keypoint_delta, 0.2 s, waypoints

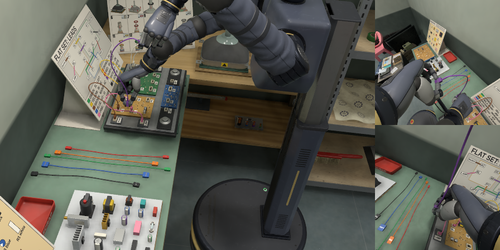R -142 948 1210, -4 95 -32, -100 -1 9, 0, tips 15 39 124, 16 57 125, 6 44 69, -10 40 61, -21 40 55. L -89 698 1170, -39 91 13, 25 -4 97, 2, tips 17 -34 106, 18 -57 108, 6 -45 63, -10 -43 56, -22 -41 51. Base. Camera 1899, 5 65 76, 100 -7 0

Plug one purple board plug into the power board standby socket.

R539499601500501501500501501t501510497i502490497m500500496r500500497l500500498 L458585510539497541529500556t500494497i501506497m500500500r500500500l501501501 B500500500
